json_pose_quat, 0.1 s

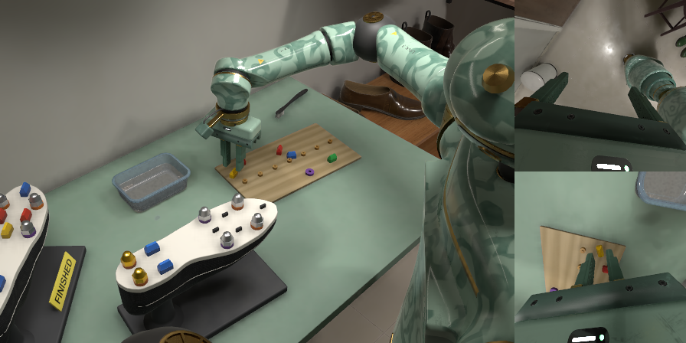R 515 -384 45, 0 1 -100, 97 -23 0, 22. L 202 579 301, 0 0 -100, 0 -100 0, 110. Base. Camera 273 466 787, 16 -74 -66, -97 -23 2
{"right": {"position": [0.515, -0.384, 0.045], "rotation": [0.004, -0.785, -0.620, -0.003], "gripper": 0.022}, "left": {"position": [0.202, 0.579, 0.301], "rotation": [0.000, 1.000, 0.000, 0.000], "gripper": 0.110}, "base": [0.000, 0.000, 0.000]}

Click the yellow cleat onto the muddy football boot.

{"right": {"position": [0.516, -0.384, 0.043], "rotation": [0.004, -0.785, -0.619, -0.003]}, "left": {"position": [0.202, 0.580, 0.301]}}
